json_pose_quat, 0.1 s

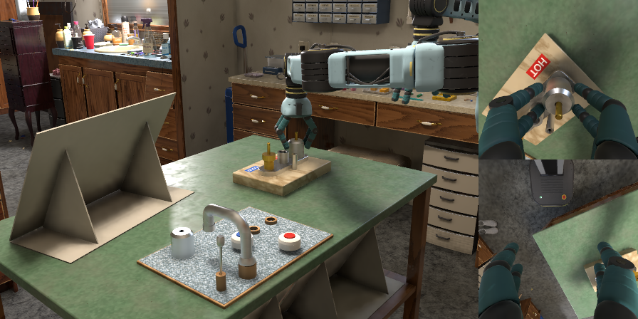R 343 61 1085, 0 0 -100, 0 100 0, 112, tips 19 -66 131, 19 66 131, -19 66 131, -19 -66 131. L 592 272 927, 0 1 -100, -37 -93 0, 44, tips 18 31 131, 19 -30 131, -19 -30 131, -19 30 131. Base. Camera -618 1008 1356, 86 -40 -32, -43 -90 -3
{"right": {"position": [0.343, 0.061, 1.085], "rotation": [0.001, 0.000, -1.000, 0.001], "gripper": 0.112, "thumb": [0.019, -0.066, 0.131], "index": [0.019, 0.066, 0.131], "middle": [-0.019, 0.066, 0.131], "ring": [-0.019, -0.066, 0.131]}, "left": {"position": [0.592, 0.272, 0.927], "rotation": [0.003, -0.982, 0.191, 0.001], "gripper": 0.044, "thumb": [0.018, 0.031, 0.131], "index": [0.019, -0.030, 0.131], "middle": [-0.019, -0.030, 0.131], "ring": [-0.019, 0.030, 0.131]}, "base": [0.000, 0.000, 0.000]}

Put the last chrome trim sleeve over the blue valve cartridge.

{"left": {"position": [0.592, 0.271, 0.941]}}
